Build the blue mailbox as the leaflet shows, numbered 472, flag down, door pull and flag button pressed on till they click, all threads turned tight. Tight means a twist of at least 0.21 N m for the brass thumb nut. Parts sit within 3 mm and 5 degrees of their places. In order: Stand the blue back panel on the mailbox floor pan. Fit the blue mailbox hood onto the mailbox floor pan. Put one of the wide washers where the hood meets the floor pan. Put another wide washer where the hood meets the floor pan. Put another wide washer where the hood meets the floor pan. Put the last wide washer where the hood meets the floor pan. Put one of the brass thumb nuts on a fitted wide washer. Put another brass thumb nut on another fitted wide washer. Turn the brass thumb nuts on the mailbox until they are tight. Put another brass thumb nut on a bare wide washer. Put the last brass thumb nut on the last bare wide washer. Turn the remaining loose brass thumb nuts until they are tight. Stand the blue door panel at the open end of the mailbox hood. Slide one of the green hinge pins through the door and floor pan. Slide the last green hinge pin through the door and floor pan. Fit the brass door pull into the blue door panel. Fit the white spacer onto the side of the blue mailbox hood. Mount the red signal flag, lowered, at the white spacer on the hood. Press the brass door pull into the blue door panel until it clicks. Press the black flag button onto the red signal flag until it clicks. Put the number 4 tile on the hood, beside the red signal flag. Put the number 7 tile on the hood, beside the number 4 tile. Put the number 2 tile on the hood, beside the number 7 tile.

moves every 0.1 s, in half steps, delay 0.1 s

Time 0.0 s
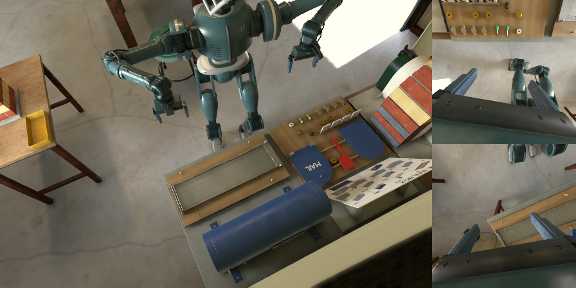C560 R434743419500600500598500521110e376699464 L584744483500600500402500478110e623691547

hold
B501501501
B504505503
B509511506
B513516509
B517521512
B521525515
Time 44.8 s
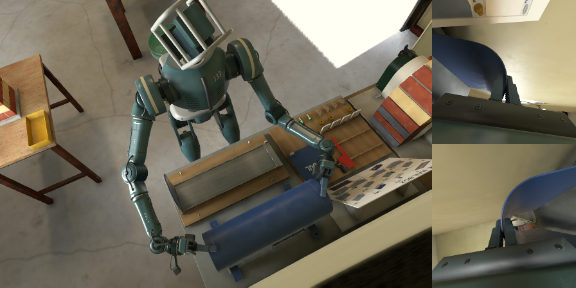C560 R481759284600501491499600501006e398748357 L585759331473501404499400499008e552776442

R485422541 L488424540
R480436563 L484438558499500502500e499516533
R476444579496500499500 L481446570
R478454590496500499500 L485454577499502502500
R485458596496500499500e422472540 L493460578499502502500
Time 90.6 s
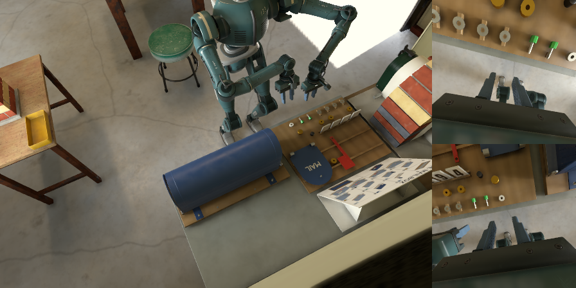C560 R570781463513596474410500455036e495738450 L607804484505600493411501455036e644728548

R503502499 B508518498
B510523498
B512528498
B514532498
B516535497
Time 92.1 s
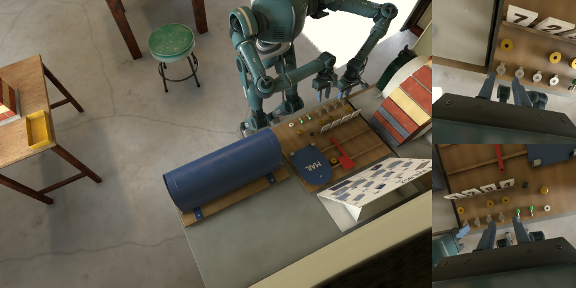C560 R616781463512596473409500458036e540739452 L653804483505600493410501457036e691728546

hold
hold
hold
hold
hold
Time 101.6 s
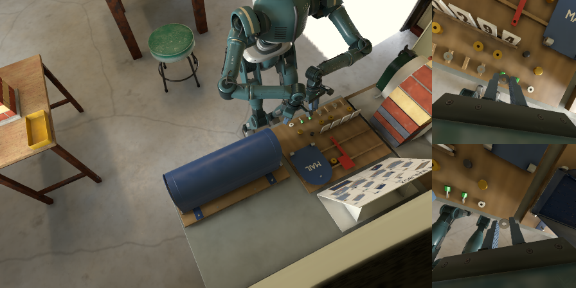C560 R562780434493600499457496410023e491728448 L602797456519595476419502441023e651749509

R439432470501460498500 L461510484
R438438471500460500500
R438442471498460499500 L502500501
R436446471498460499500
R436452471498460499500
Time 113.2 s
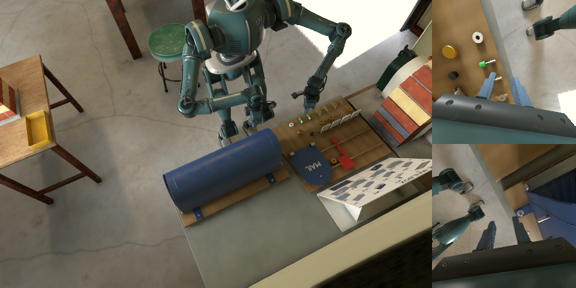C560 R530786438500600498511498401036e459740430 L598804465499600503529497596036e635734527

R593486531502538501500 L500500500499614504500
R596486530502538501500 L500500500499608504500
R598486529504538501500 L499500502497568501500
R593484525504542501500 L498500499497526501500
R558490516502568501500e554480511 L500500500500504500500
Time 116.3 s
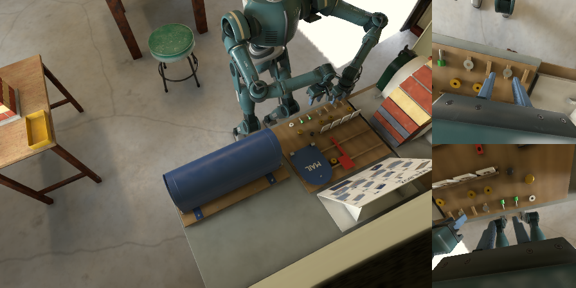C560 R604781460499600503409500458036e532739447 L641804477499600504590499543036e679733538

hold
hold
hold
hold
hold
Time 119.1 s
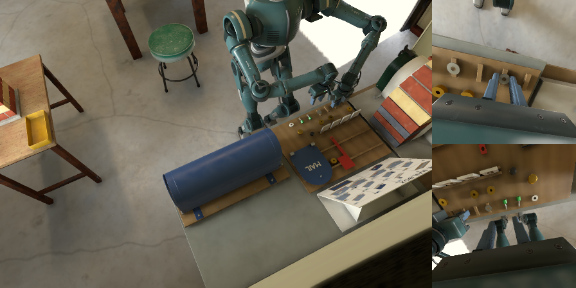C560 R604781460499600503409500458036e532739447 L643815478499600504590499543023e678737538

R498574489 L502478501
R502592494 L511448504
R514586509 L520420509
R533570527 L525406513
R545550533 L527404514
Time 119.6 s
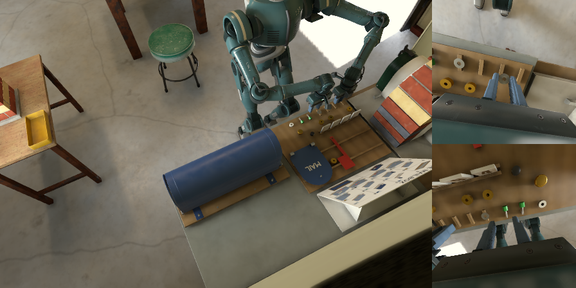C560 R606800460499600503409500458036e534747452 L645802479499600503590499543023e682731542

R551524531 L526406511
R546502521 L524406511e513454522
R532494511 L524404511
R520494505 L522404510
L520410509
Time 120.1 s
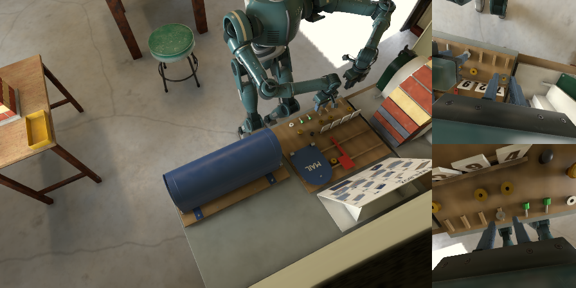C560 R617804466499600503409500458036e544747457 L652776482499600503590500543023e685720548

R504498501 L518420509
L514442507
L511464504
L506484502
hold
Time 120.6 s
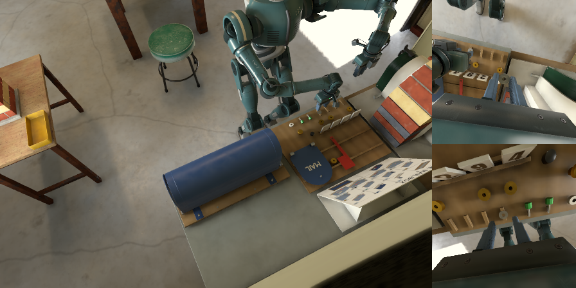C560 R618804466499600503409500458036e544747457 L655760484498600504590500543023e685715550

hold
hold
R503516499
R503532499
R502542501
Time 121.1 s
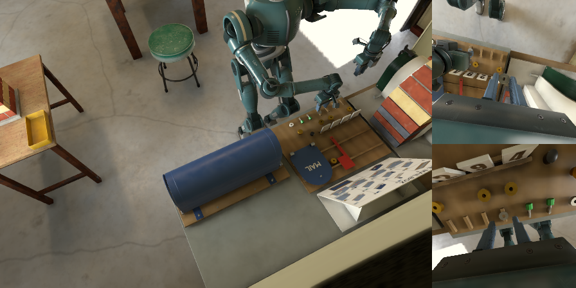C560 R618807466499600503409500458036e544748458 L655760484498600504590500543023e685715550

R500540500
R500534500
R500522500
R500512500
hold
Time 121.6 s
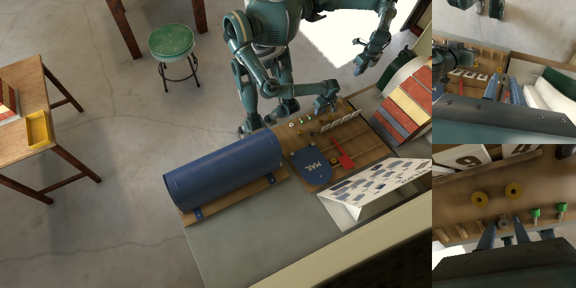C560 R618814466499600503409500458036e545751460 L655760484498600504590500543023e685715550

hold
R500500500498502499484
hold
R500500500500500500500
hold
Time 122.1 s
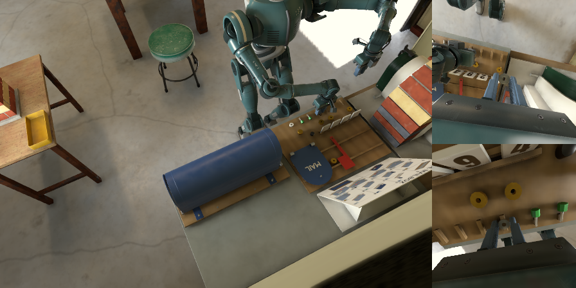C560 R618815466499600502409500458023e544751460 L655760484498600504590500543023e685715550

hold
hold
R500490500500500500496 L502526471507492505500
R497476501 L500552441512482508500
R484444496499496504500 L490568426514480509500
R467414492497492508500 L479568429511484506500
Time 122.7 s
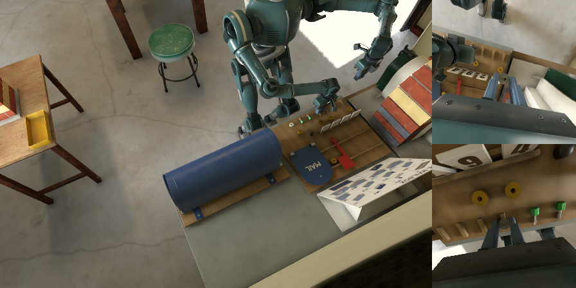C560 R617811466499600502409500458023e543749458 L656767476494599509586501550023e682719540

R452398491497490509500 L462566433509488505500e466526424
R445400489499490510500 L451564436508490503500e460524426
R441402485499490510500 L441560441506492502500e457522429
R441402485499490510500e466424458 L437552450504494501500e456526438
R440404483500490511500e467392456 L458530470
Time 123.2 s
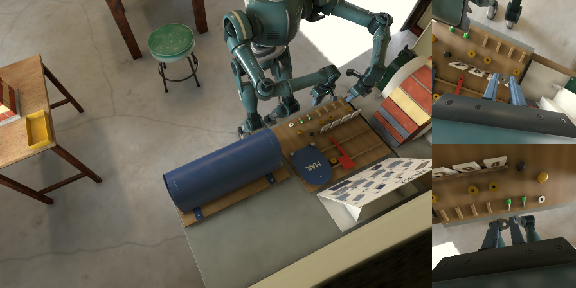C560 R606788463493600499413493451023e537740450 L646782461489598516581500558023e674725523

R440402478501492509500e460384462 L483512489
R440406477503492510500e455384471
R438408471503492510500e451384482
R434414464506494508500e442398490
R431420456506496508500e436412496
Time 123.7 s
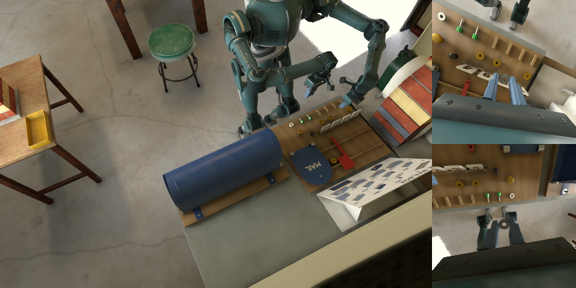C560 R589760457484599499419486443023e523706441 L640786457489598516581500559023e671727519

R426438446508496507500e433442497
R428458440509496505500e430456500
R453482460e453472502
R482494485
hold
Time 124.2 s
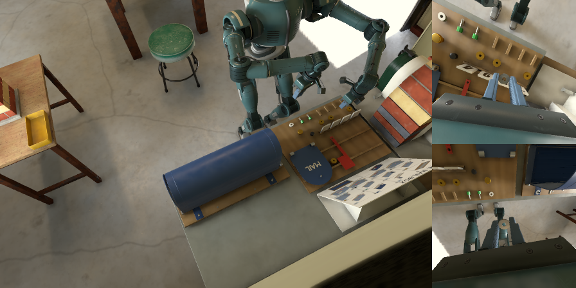C560 R573749445480598504421487440023e509695441 L640786457489598516581499559023e671727519

hold
hold
B501498500
B502495500
B504491500
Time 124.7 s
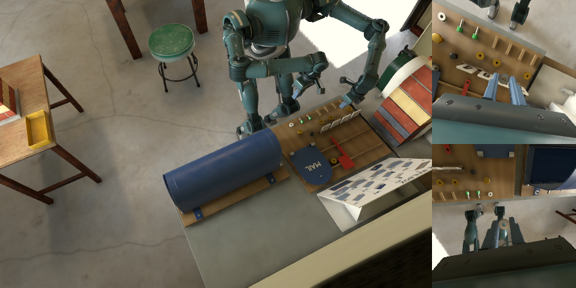C560 R573749445480598504421486440023e509695440 L640786457489598516581500559023e670727518

B506487500
B508484500
B509481500
B511478500
B512475500
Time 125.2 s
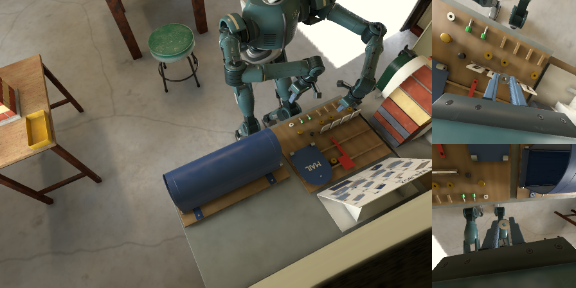C560 R567749438480598504421486440023e502695432 L635786450489598516581500559023e664727510

B513472501
B515470501
B516467500
R501500498 B517465500
B517464500
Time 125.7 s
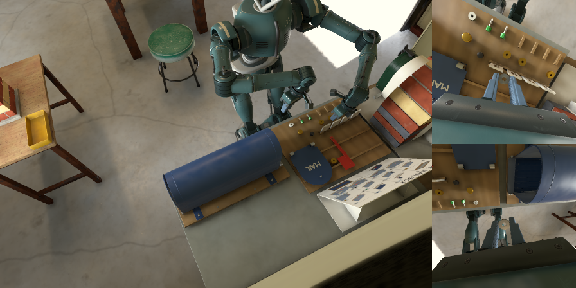C560 R556749424480598504421486440023e491695418 L624786436489598516581500559023e652727496

B518463500
B519461500
B519460501
B519460501
B519460501
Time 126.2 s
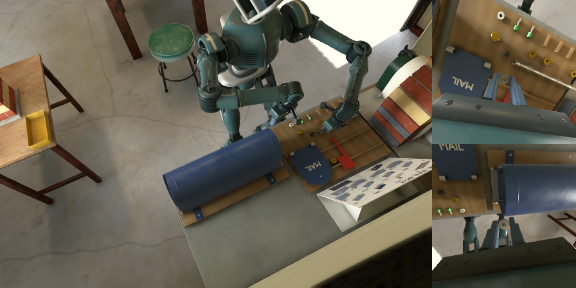C560 R542749407480598504421486440023e477695401 L609786419489598516580499559023e638727479

B520460500
B519461500
R500500500 B519462500
B518463500
B517464500
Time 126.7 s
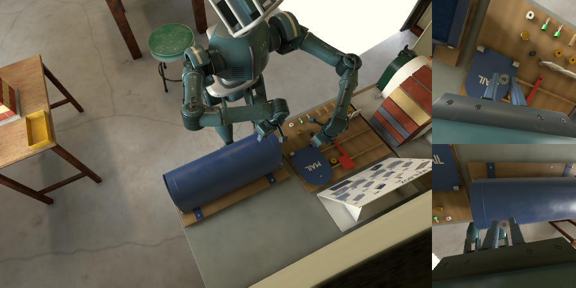C560 R527749389480598504421486440023e463695383 L595786401489598516580500560023e623727461

B516466501
B515469501
B514471500
B513474500
B511477500
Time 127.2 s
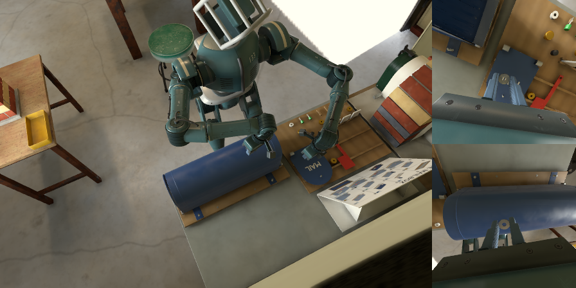C560 R516749375480598504421486440023e451695369 L583786386489598516580500560023e612727447

B510480500
B508483500
B507486500
B505489500
B503493500
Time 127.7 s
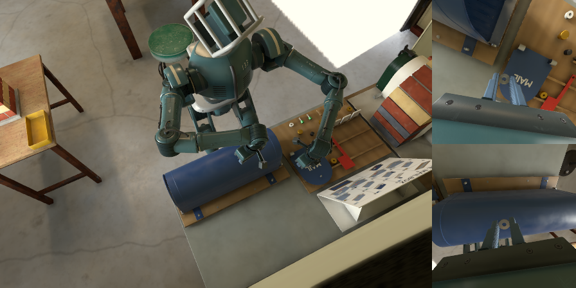C560 R509749366480598504421486440023e445695361 L576786378489598516580499560023e606727440

hold
hold
hold
hold
hold
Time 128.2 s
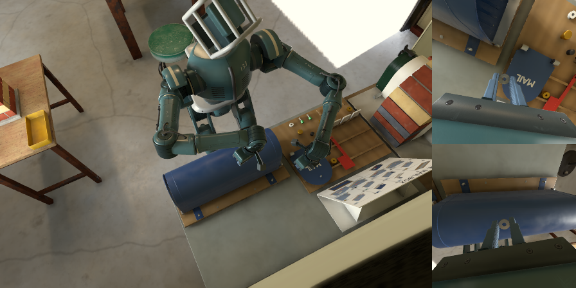C560 R508749366480598504421486440023e445695361 L576786377489598516580500560023e606727440

R468510471504500499500 L467518486
R435522443507500498500 L434538470502498501500
R419536431510500497500 L414546467
R421546436508500496500 L416542472
R427554442505500498500 L426536480
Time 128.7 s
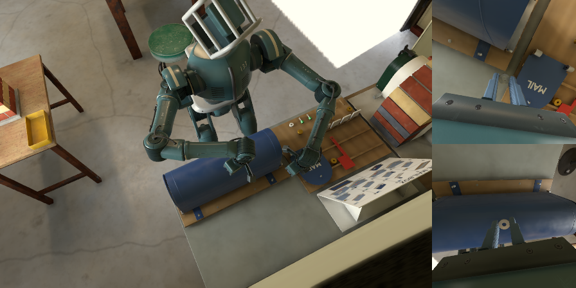C560 R495754354482598509421491439023e430701360 L562793372489598517580499560023e596732430

R428562445505500498500 L433532487
R430566447506502496500 L444528491
R431568450504502495500 L458524493e474508482
R432570452 L473514497
R431574454501500496500 L485508499
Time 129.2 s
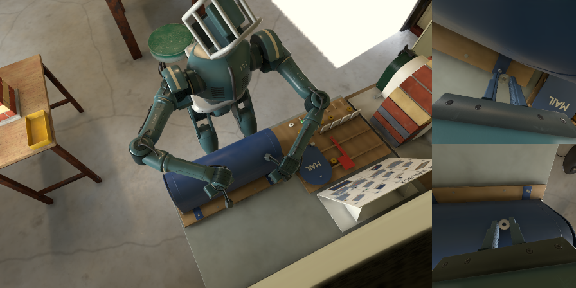C560 R477771340485598514420496440023e416710362 L548801369489598517580499560023e588736425

R433576457503500497500 L494504500
R436578460503502497500e473526511 L496502499
R444576467e480522510
R453572472501500498500e490524505
R464564481
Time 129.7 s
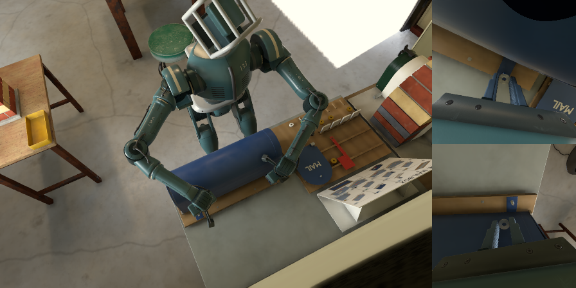C560 R460791330487598516420499440023e410718364 L546802368489598517580499560023e587736424

R477552487
R489536494
R497522497
R500510500
R500504500
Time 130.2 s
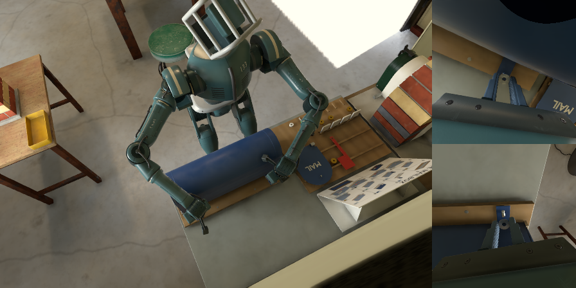C560 R456802327487598516420500440023e410721364 L546802368489598517580499560023e588736424

hold
hold
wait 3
R500508500 L499510502
R499518502 L501518504
R499524502 L501522504
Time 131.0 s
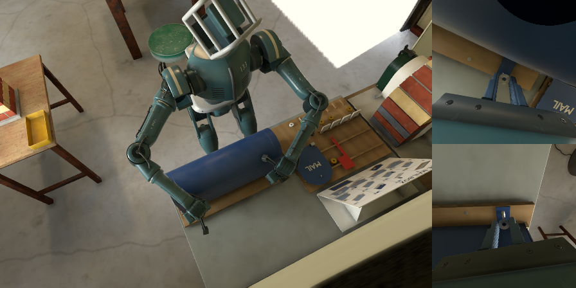C560 R456803327488598516420500440023e411722364 L546803369489598517580499560023e587737425

R502524501 L502520501
R502520501 L500520500
R500518500 L498518499
R498520499 L500520500
R500522500 L500522500
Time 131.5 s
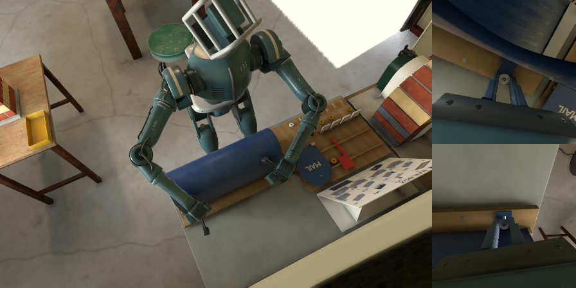C560 R456809328487598516420500440023e412725364 L546808369489598517580499560023e586740425

R500516500 L500520500
R500510500 L500514500
R500506500
hold
hold
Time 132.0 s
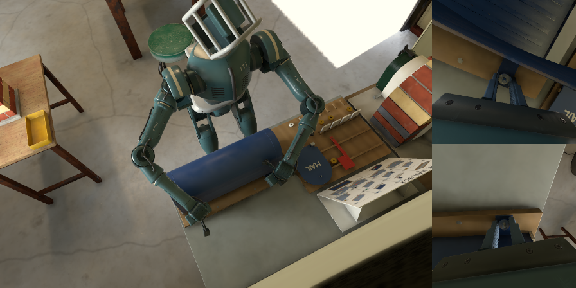C560 R456812328487598516420500440023e413726364 L546812369489598517580499560023e585741425

R500502500500500500510 L500500500500500500510
hold
hold
hold
R502490501 L500488500
